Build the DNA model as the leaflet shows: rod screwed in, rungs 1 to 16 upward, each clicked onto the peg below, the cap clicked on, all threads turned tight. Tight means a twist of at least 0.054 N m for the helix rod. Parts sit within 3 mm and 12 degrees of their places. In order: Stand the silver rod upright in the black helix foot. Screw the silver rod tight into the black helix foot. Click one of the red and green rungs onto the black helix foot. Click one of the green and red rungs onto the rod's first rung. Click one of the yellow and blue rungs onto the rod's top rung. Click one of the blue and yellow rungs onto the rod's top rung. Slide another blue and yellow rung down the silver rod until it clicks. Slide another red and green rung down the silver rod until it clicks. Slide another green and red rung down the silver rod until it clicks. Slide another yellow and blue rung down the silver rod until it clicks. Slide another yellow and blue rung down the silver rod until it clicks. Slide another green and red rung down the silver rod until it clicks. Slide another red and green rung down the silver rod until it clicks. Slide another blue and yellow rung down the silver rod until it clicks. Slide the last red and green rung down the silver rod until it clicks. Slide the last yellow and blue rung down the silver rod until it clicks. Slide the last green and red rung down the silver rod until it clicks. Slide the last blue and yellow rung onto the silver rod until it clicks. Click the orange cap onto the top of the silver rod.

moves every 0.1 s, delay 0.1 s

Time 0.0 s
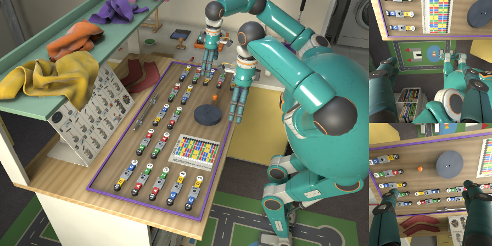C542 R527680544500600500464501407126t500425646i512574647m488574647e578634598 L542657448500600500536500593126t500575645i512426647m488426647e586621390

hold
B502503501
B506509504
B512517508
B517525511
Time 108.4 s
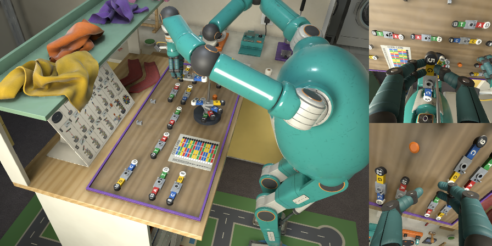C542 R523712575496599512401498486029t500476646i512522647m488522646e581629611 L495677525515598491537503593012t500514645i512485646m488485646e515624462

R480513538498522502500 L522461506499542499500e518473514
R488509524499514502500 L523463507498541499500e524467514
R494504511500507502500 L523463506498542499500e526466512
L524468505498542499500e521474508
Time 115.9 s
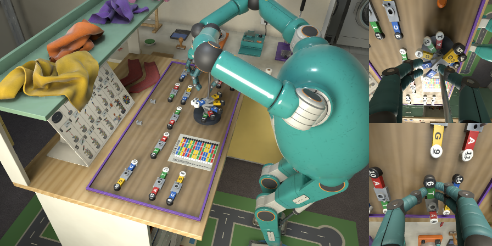C542 R514719592497599510401495515012t500486645i512515646m488515646e581634612 L521699530494598482594499465029t500524646i512477647m488478646e517626468

R503457480502461500500e509480498 L490499500501460501500
R504457479503459500500e509483499 L489499499501460501500
R506459478503459501500e508487499 L488501496501460500500
R505456478502459502500e511484499 L485499492501460501500
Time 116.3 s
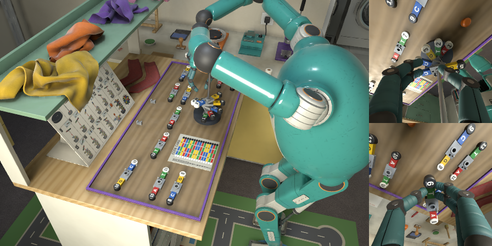C542 R515699582490599510411496455012t500486645i512515646m488515646e585626612 L517699530507598483595499533029t500524646i512477647m488478646e517627467

R505456478502459502500 L484502489500460501500
R505456478502458502500 L483504488500460501500e495496482
R505458478502459503500 L482504487501461501500
R507463477501459503500e506491499 L483504487500461502500
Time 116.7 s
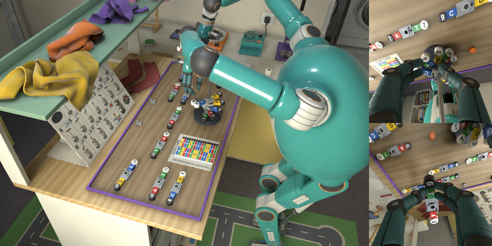C542 R517679572482598504455495411012t500486645i512515646m488515646e590620612 L510699526515598490558500581029t500524646i512477647m488478646e514626460

R508468474500458502500e503492498 L483504486500460501500
R509475471500458502500e498494496 L483506487500460501500
R511482469500459501500e496498497 L483510486499460501500
R511483469499459501500e493499496 L482512486499460502500
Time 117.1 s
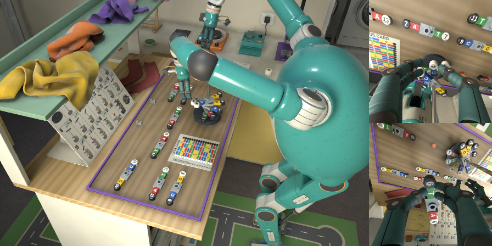C542 R520665560479598492517495402012t500486645i512515646m488515646e591617611 L502702521517598499501501600029t500524646i512477647m488478646e512625452

R511484469499458501500e490500495 L482518485499460502500
R511484468499459501500e487498492 L482520486498461502500
R511484468499459501500e484497489 L481522486498460501500
R509488471499465501500e483499489 L481522486498461501500
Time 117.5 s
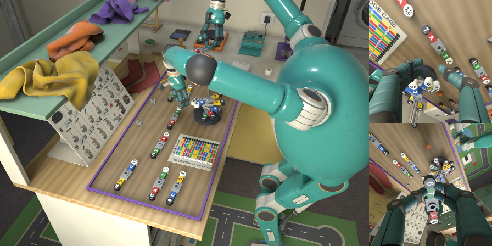C542 R525657546487597480572495430012t500486645i512515646m488515646e587616608 L494708515513599506444503583029t500524646i512477647m488478646e511624445

R506494475499473500500e483502490 L482521486498463501500
R503500482499483500500e488501492 L486516489498470501500
R500504490499493500500 L491512493498480500500
R499503496 L495505497499489500500
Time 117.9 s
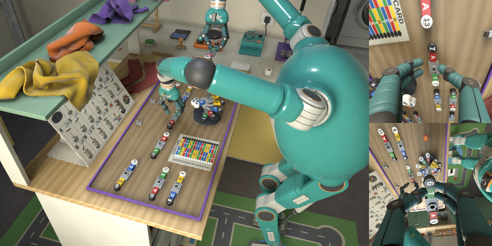C542 R528654535496597475594495466012t500486645i512515646m488515646e580616604 L486718509509599508409505542029t500524646i512477647m488478646e510626443

hold
L500500500
hold
R500501500
R500504500499501499500t500522489i500482493m500482492
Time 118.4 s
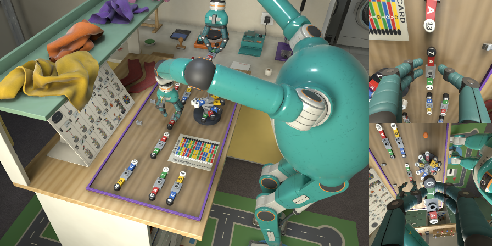C542 R528655534496597474594495467012t500486645i512515646m488515646e579616603 L485719508509599508406506533029t500524646i512477647m488478646e510626443

R500507499497502499500
R499507498499501499500
R498503496502500498500
R498500495506500497500
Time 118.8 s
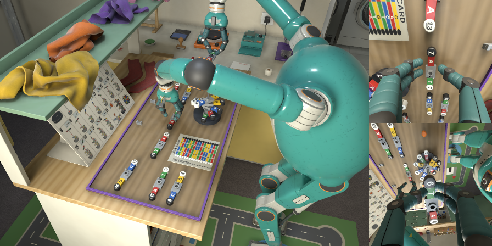C542 R528657533497596472594493466012t500486645i512515646m488515646e579617604 L485719508509599508406506533029t500524646i512477647m488478646e510626443

R499499496510501497500
R500501498511500497500
R500504499508500498500
R499504500505500499500
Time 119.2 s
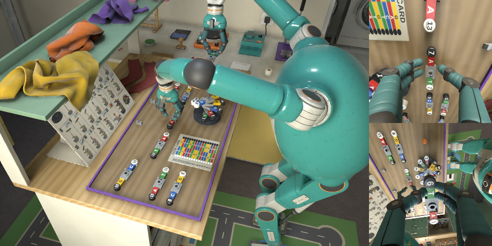C542 R528657532501598483593493465012t500486645i512515646m488515646e574614598 L485719508509599508406506533029t500524646i512477647m488478646e510626443

R500501500502500499500
hold
hold
hold
hold
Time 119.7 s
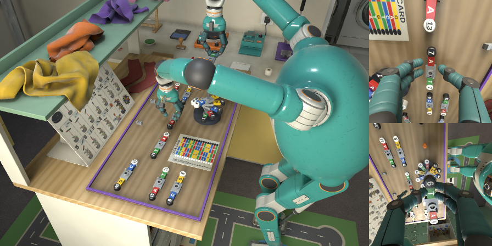C542 R528658532503599489593493464012t500486645i512515646m488515646e572614596 L485719508509599508406506533029t500524646i512477647m488478646e510626443

R500527500e498508504
R500554500501500500500e495519508
R500564501e493524508
R500562501e493526508
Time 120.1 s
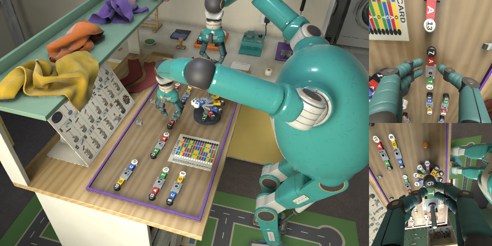C542 R528674532503599490593493464012t500486645i512515646m488515646e571618598 L485719508509599508406506533029t500524646i512477647m488478646e510626443

R500560500e492524506
R500558500
R500537500
R500517500t500517492i500487495m500486494
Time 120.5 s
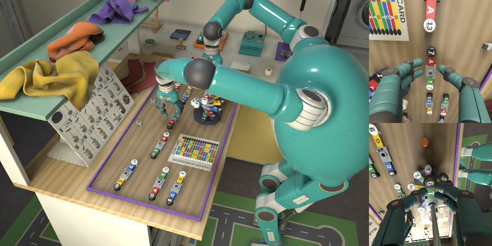C542 R528699532504599490593493464012t500486645i512515646m488515646e567629600 L485719508509599508406505533029t500524646i512477647m488478646e510626443

R501507500500500500500t500506498i500495499m500495499
R501504500t500499500i500501500m500501500
R500502500t500498500i500502500m500502500
Rt500497500i500503500m500503500
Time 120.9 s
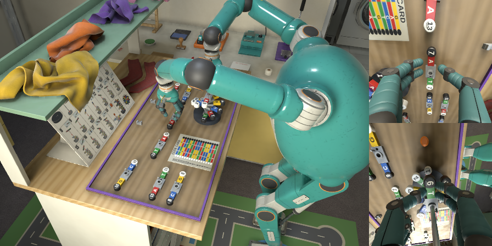C542 R528702532504599490593493464016t500484646i512516647m488516647e567632600 L485719508509599508406505533029t500524646i512477647m488478646e510626443

Rt500497500i500504500m500504500
Rt500494500i500505500m500506500
Rm500504500
hold
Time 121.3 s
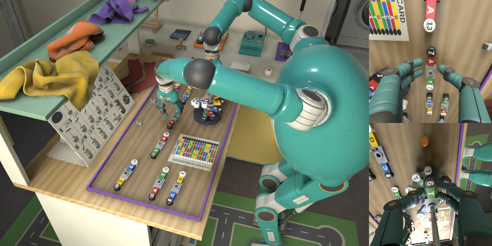C542 R528702532504599490593493464023t500480646i512520647m488520646e567632600 L485719508509599508406506533029t500524646i512477647m488478646e510626443

hold
R500493500 L500508500
R500485500 L501520500
R505487489496498504500 L501523500
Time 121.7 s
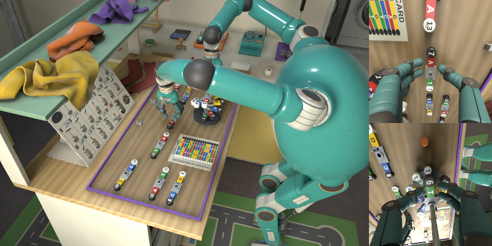C542 R528700532504599490593493464029t500477646i512522647m488522646e567631600 L485722508509599508406506533029t500524646i512477647m488478646e510627444

R512494474490496510500 L500518500t500498500i500503500m500501500
R512503476491497509500e505501505 L500511500t500494500i500506500m500504500
R506508489495499504500 L500507500
R500512497 L499504500t500494500i500506500m500504501
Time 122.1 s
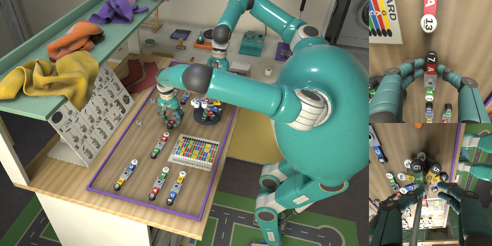C542 R532699524494598480595500469029t500477646i512522647m488522646e569631602 L485728508509599508406506533023t500520646i512481647m488480646e509632445

R499516499500500500500 Lt500494500i500506500m500505500
R501517498t500497501 Lt500494500i500501500m500505500
Lt500500499m500506499
Rt500494504 Lt500496498i500505498m500502499
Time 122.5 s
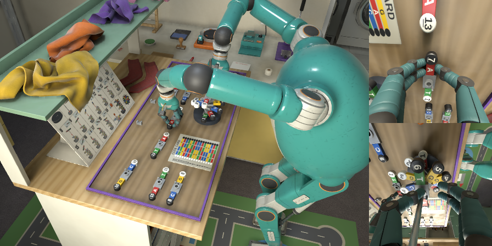C542 R531700524490597479595503468025t500480643i512522647m488522646e569631602 L485729508508599508406505533016t500516646i512484648m488484647e509632445

Rt500494504 Lt500487495i500512496m500508497
Rt500493505 Lt500478490i500517493m500514494
R502506499 L500497499t500475487i500519492m500517492
R503494501t500492505 L500492499t500476488
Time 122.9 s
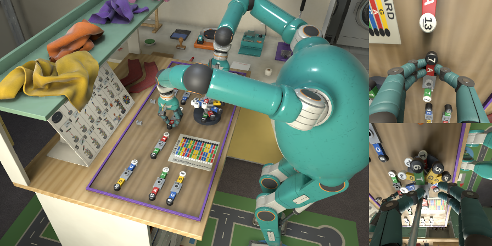C542 R531700524489597479595503468026t500480643i512522647m488522646e569631602 L485729508508599508406505533013t500515645i512486647m488485646e509632445

R499490505t500493504 L497481501500503500500m500517493
R494490511t500498501 L496470504500507500500
R488492523501499498500t500503498 L493460508501517500500
R480494538e515498512 L488451512501529500500
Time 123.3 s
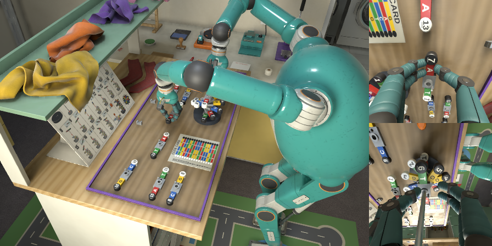C542 R530696527493598479595500469033t500472648i512522647m488522646e571631603 L484719509509599507409505541012t500514645i512486647m488485646e509629444

R474501548502499498500t500503498 L488447515501537499500
R471508552503499498500 L494446518501541498500
R471519551504498497500 L503447518501542498500
R473529547504498497500 L513449518501542498500
